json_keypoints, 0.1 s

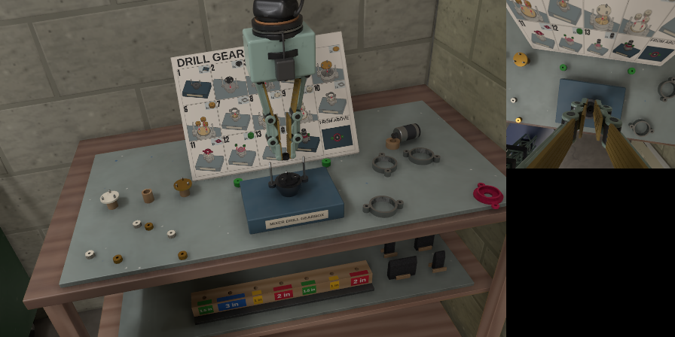R 608 -491 151, -1 2 -100, 0 -100 -2, 15. Camera -162 -364 637, 82 -6 -56, -15 -98 -11
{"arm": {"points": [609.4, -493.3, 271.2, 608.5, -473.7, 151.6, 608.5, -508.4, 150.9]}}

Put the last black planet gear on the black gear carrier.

{"arm": {"points": [608.7, -490.2, 246.8, 608.0, -475.9, 126.8, 608.0, -504.2, 126.7]}}
